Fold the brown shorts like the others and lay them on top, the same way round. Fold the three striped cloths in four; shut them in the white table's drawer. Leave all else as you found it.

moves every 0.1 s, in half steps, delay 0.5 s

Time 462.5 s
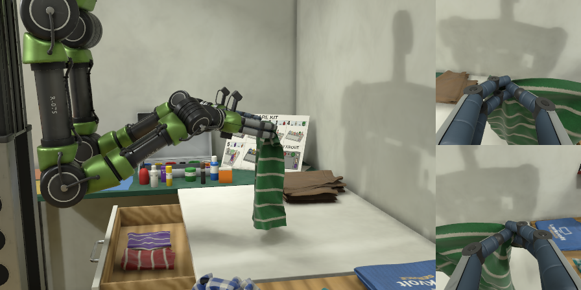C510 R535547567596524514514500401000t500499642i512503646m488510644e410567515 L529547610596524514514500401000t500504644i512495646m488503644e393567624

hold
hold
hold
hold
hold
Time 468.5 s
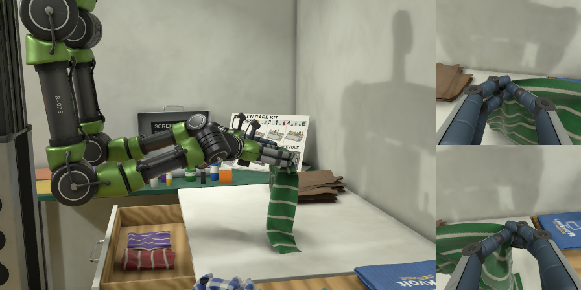C510 R546567568596526514514500401000t500499642i512503646m488510644e414567516 L540567611596526513514500401000t500504644i512495646m488503644e399567624

R465520502 L465520502
R469516500500500504500 L468518503499500503500
R475514499 L474514502
R485508501
R491504500
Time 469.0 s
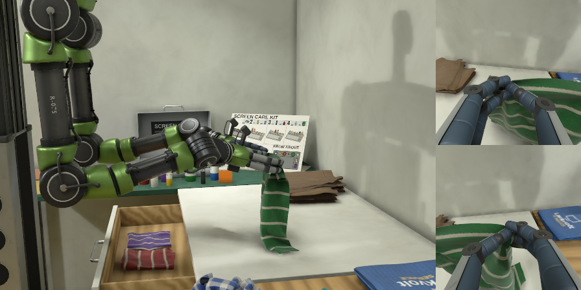C510 R539572570595529513514500401000t500499642i512503646m488510644e409567514 L533572613595529514514500401000t500504644i512495646m488503644e392567624

L497500499
hold
hold
hold
hold
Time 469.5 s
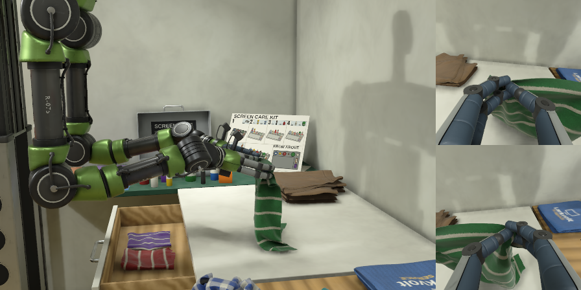C510 R534576570594531513514500401000t500499642i512503646m488510644e404567513 L527576613594531513514500401000t500504644i512495646m488503644e386567624

hold
R504494503499502498500 L503492501
R511488504499504498500 L509486504
R519478506501508497500 L519478506
R524472508501510497500 L524472508501500497500
R526468512501510497500 L527468509
R528466511501510497500 L528468511501500497500
R526466512500510496500 L528466511501500497500
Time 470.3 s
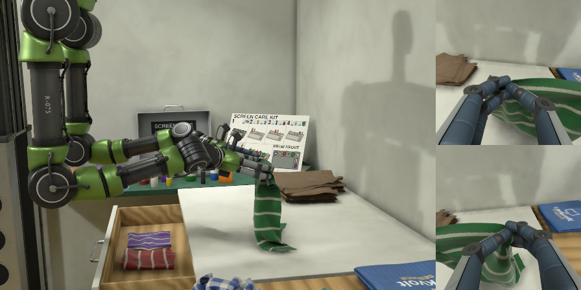C510 R533576570594531513514500401000t500499642i512503646m488510644e404567513 L527576613594531513514500401000t500504644i512495646m488503644e386567624

R526464512500512496500 L526466512501500497500
R525466514500514496500 L526464512503500496500
R525464514501516497500 L524464513
R523466515501518497500 L524464513500500496500
R523462515501520497500 L524464513
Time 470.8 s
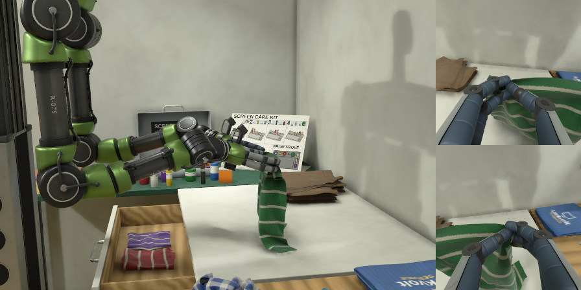C510 R538571572595529507508500400000t500499642i512503646m488510644e409567515 L532571615595530513514500401000t500504644i512495646m488503644e392567624

R523464515500520496500 L522464513500500496500
R523462515498522496500 L522464513
R521464516498522496500 L521464514501500497500
R520462517499520498500 L521462514501500497500
R517466516501518497500 L518468513501500497500
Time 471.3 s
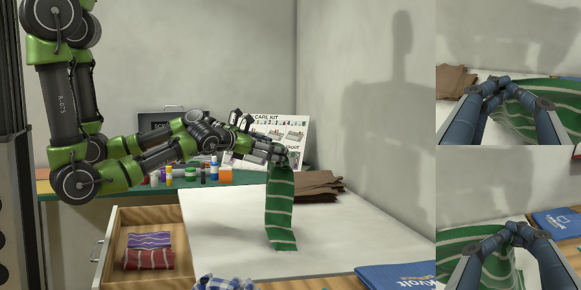C510 R544564574596527498497500400000t500499642i512503646m488510644e416567518 L538564617595528513514501401000t500504644i512495646m488503644e398567624

R513472512501514497500 L513474512501500497500
R507484505 L506484508
L501490502
R497496499500502500500
R497498499
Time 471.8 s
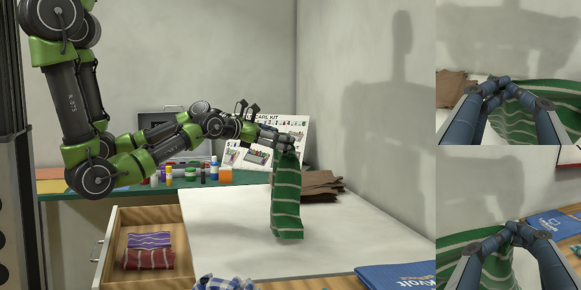C510 R549556577595525483482500402000t500499642i512503646m488510644e424566524 L543557620596526513514500401000t500504644i512495646m488503644e405566625

hold
hold
hold
hold
hold
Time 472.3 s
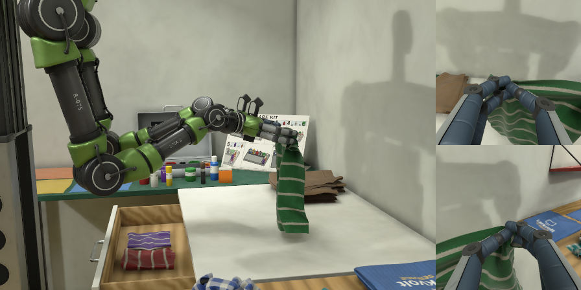C510 R551553579594524477476500403000t500499642i512503646m488510644e427565527 L545553622596525513514500401000t500504644i512495646m488503644e407566625

hold
hold
hold
hold
hold
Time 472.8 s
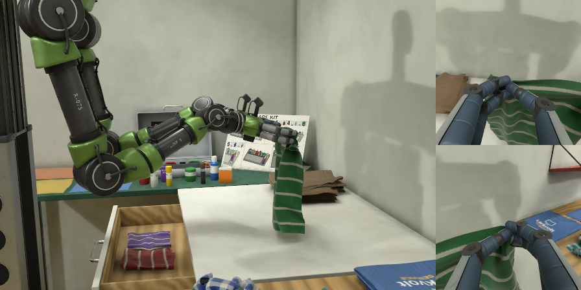C510 R551553579594524477476500403000t500499642i512503646m488510644e427565527 L545553622596525513514500401000t500504644i512495646m488503644e407566625

hold
hold
hold
hold
hold
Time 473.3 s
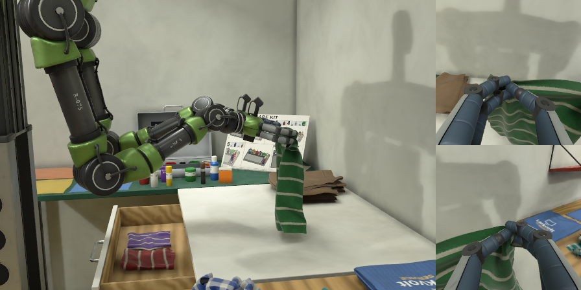C510 R551553579594524477476500403000t500499642i512503646m488510644e427565527 L545553622596525513514500401000t500504644i512495646m488503644e407566625

hold
hold
hold
hold
hold
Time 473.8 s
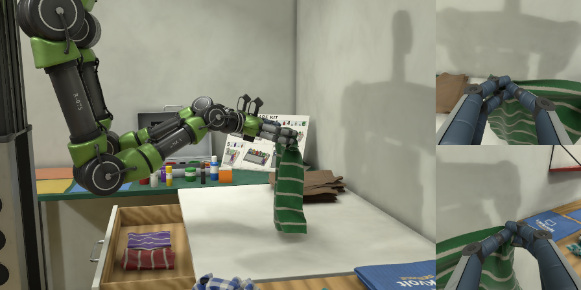C510 R551553579594524477476500403000t500499642i512503646m488510644e427565527 L545553622596525513514500401000t500504644i512495646m488503644e407566625

hold
hold
hold
hold
hold
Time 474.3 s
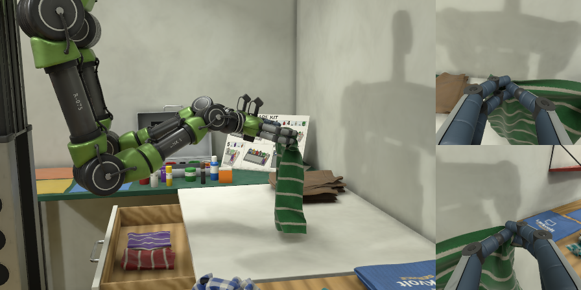C510 R551553579594524477476500403000t500499642i512503646m488510644e427565527 L545553622596525513514500401000t500504644i512495646m488503644e407566625

hold
R504498503 L504498504
R511496508 L512498510
R521496514 L521496519
R528496520500498500500 L527496522
R532496524 L530496525
R533498526 L531496527
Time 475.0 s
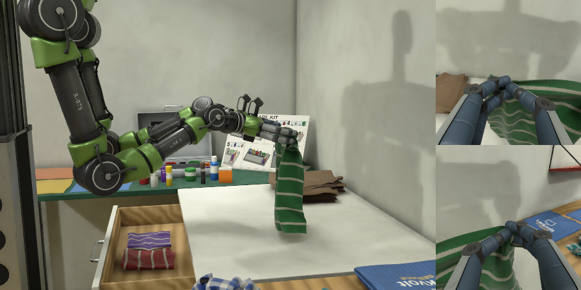C510 R551553579594524477476500403000t500499642i512503646m488510644e427565527 L545553622596525513514500401000t500504644i512495646m488503644e407566625

R530496525499498498500 L531496527
R530496525 L531496527
R530498525500496500500 L531496527
R533498526 L531498527
R532498524 L531498527
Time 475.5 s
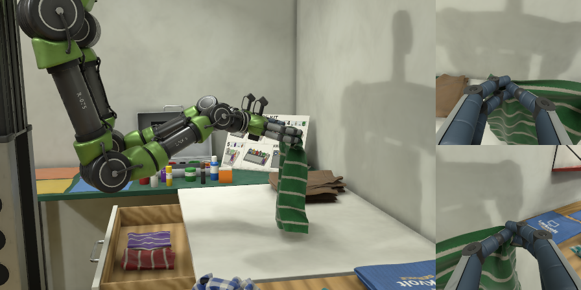C510 R556553582594524477477500403000t500499642i512503646m488510644e431563530 L550553625596525513514500401000t500504644i512495646m488503644e412565626

R530498525500496500500 L530500528
R529504526 L530504528499498498500
R529508526500496500500 L530506528
R529512526 L529512526
R527516522502496499500 L526516525
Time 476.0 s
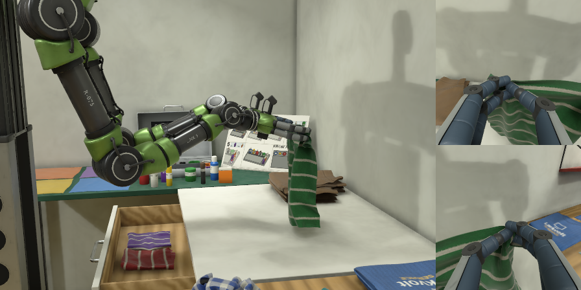C510 R563553588595524479478500402000t500499642i512503646m488510644e438561535 L557553631596525513514500401000t500504644i512495646m488503644e419564628

R521522519502496499500 L519522520
R512528510500494500500 L511528513
R499532498500494500500 L500530500
R489532487500494500500 L488532490
R481532480500494500500 L479532481
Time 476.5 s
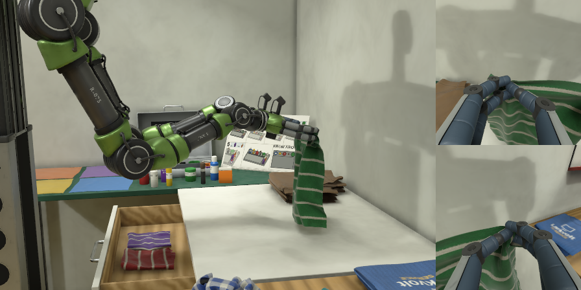C510 R570554594595524481480500402000t500499642i512503646m488510644e444557539 L564554637596524514514500401000t500504644i512495646m488503644e425561630

R477530476500494500500 L475530477
R474526475501494502500 L474528475501500502500
R471524474501494502500 L472524476
R470520472501494502500 L471522474502500504500
R469520473501494502500 L469518473
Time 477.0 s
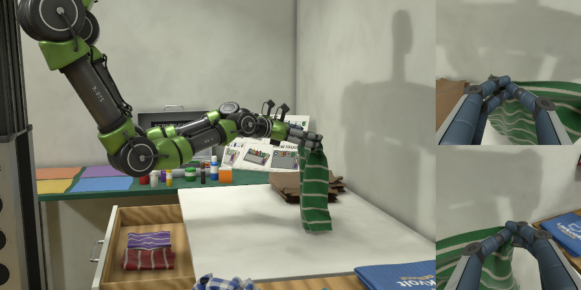C510 R572560596596524484484500401000t500499642i512503646m488510644e445557539 L566560639596524514514499401000t500504644i512495646m488503644e426561631

R468518471 L469516473499500503500
R468516471499496503500 L467518474499500503500
R468518471499496503500 L469516473499500503500
R469516473499494503500 L469518473
R469518473501494502500 L469516473499500503500
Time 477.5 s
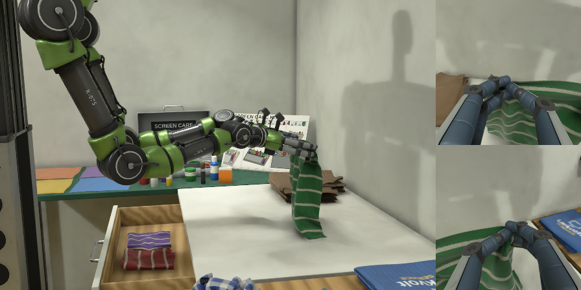C510 R567566592596525489488500401000t500499642i512503646m488510644e439560534 L561566635596525514514500401000t500504644i512495646m488503644e420563629

R469518473502492504500 L467518474
R468518471501492502500 L467516474499500503500
R468518471499492503500 L467516474
R467516474499492503500 L469516473501500502500
R467516474499492503500 L467518474
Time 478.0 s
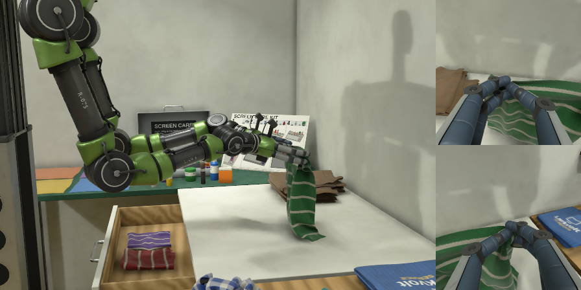C510 R562569587596527492492500400000t500499642i512503646m488510644e432563528 L555569630595527514514500401000t500504644i512495646m488503644e414565627

R467516474501494502500 L467516474501500502500
R469514473501494502500 L467516474499500503500
R470514477501494502500 L471512479
R477510480501494502500 L476510483
hold
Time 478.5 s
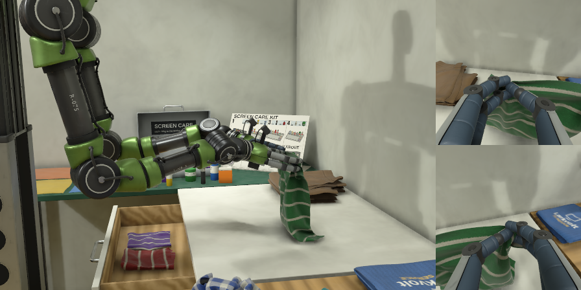C510 R555574581596529498498500400000t500499642i512503646m488510644e425565523 L548574624595529514514500401000t500504644i512495646m488503644e407566625

R493502495 L493502495
hold
hold
hold
hold
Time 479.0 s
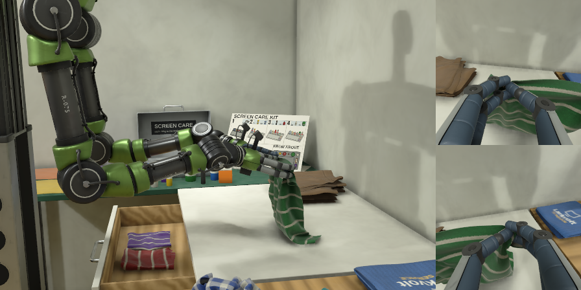C510 R549577576595530503503500400000t500499642i512503646m488510644e418567519 L542577619594530514514500401000t500504644i512495646m488503644e401567624

hold
hold
hold
R502492499 L502492499503500501500
R507486496502498499500 L506484499
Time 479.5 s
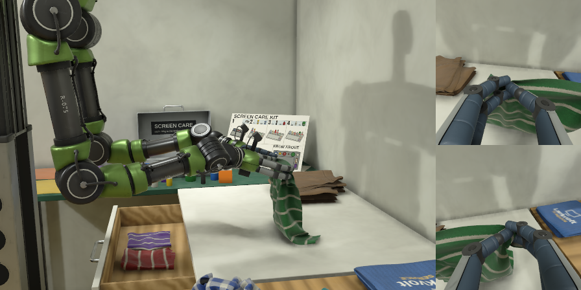C510 R548578575595530503503500400000t500499642i512503646m488510644e418567519 L542578618594530514514500401000t500504644i512495646m488503644e401567624

R513478494504496500500 L512474496504500500500
R517474494506494499500 L518466496506500499500
R519470493506494499500 L520462495508500498500
R521470494506494499500 L520460495508500498500
R521470492508494498500 L519460493508502498500
R519472493508494498500 L519458493508502498500
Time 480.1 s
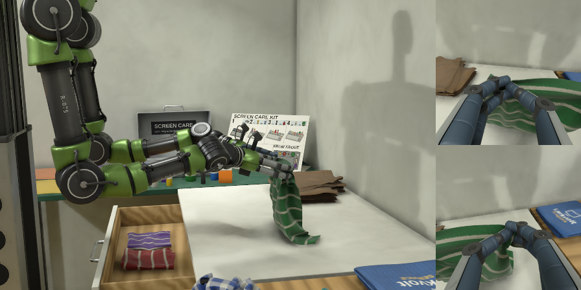C510 R548577575595530504504500400000t500499642i512503646m488510644e418567519 L542577618594531514514501401000t500504644i512495646m488503644e401567624

R519472493508494498500 L519460493509500500500
R519470493508494498500 L519460493507500501500
R519470493508494498500 L519458493506500499500
R517472494508494498500 L518460491508500498500
R517474494508496498500 L518458491510500497500
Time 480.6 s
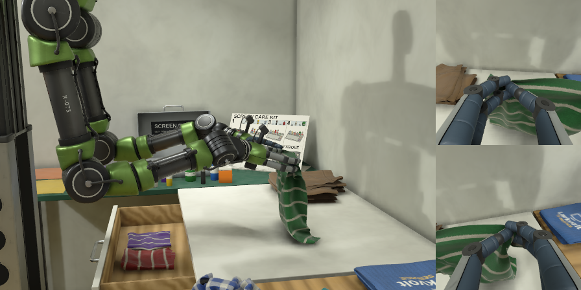C510 R553571574595530509508505400000t500499642i512504646m488510644e421566520 L546570618594529515514505401000t500504644i512495646m488503644e406566624

R517474494509498500500 L518460491511500499500
R517474494511498499500 L516460492512500501500
R517476494512500501500 L516458492512500501500
R517476494513500498500 L515458490513500500500
R517476494513500498500 L517458489513500498500
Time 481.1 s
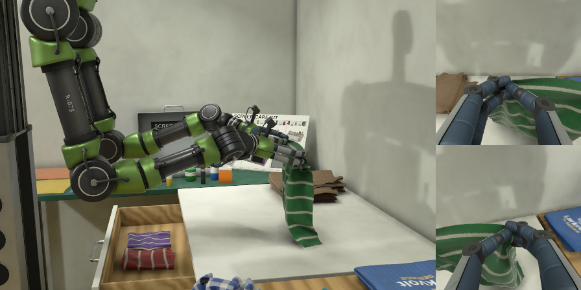C510 R557566573595528515512511401000t500499642i512504646m488510644e425566520 L551562616595528516514511402000t500504644i512495646m488503644e412565624

R514476493513500498500 L517460489513502498500
R514478493512500501500 L517458489513502498500
R514478493512502501500 L514458488512500501500
R515478495513502500500 L514458488512500501500
R514478493513502500500 L514460488512500501500
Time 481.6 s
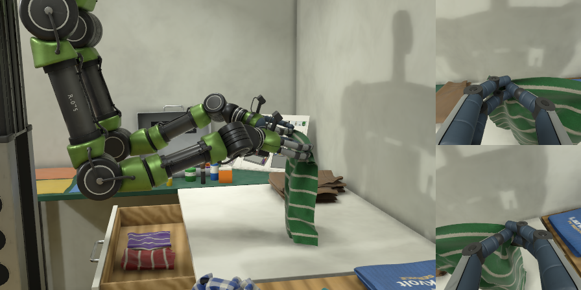C510 R561561572595527518513518403000t500499642i512504646m488510644e429565521 L555553614595527518514519403000t500504644i512495646m488503644e418564623

R513478494513500498500 L514460488513500498500
R511482495511500499500 L513466489511500499500
R509486496 L509470491509500500500
R505490497504500500500
hold
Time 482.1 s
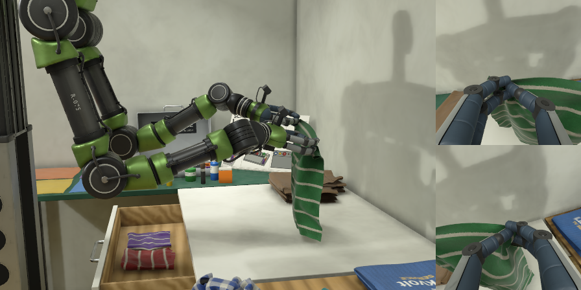C510 R565556571595525520513527404000t500499642i512504646m488510644e432564521 L559545612595525520513527405000t500504644i512495646m488503644e425562622

L498496501502500499500
hold
R496498500
L497498499
hold
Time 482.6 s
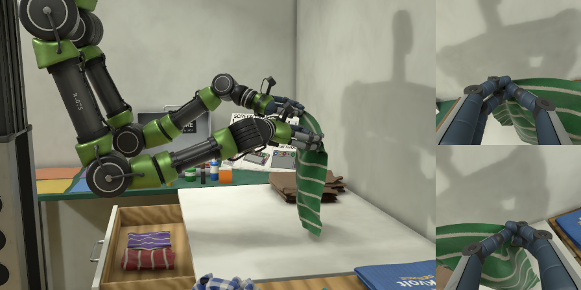C510 R567553570595523521513533406000t500499642i512504646m488510644e434564521 L562539610595524522513534407000t500504644i512496646m488503644e430560621

hold
hold
hold
hold
hold
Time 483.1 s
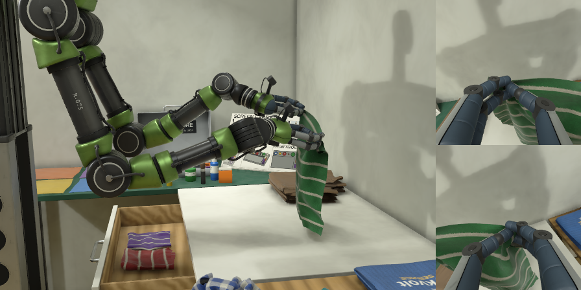C510 R567553570595523521513534407000t500499642i512504646m488510644e434564521 L562538610595523522513534407000t500504644i512496646m488503644e430560621

hold
hold
hold
hold
hold
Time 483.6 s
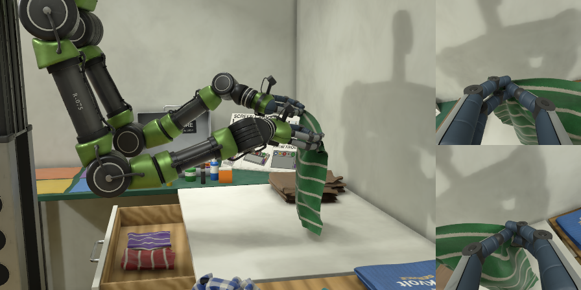C510 R567553569595523521513534407000t500499642i512504646m488510644e434564521 L562538610595523522513534407000t500504644i512496646m488503644e430560621

hold
R498500501 L496502502497500499500
R498502501497500499500 L497508504
R497504504495500498500 L496516506495500498500
R497506504490500498500 L497520508492500497500
R496508504490500498500 L496522509490500498500
R496508504490500498500 L496522509490500498500
R496508504490500498500 L496522509490500498500
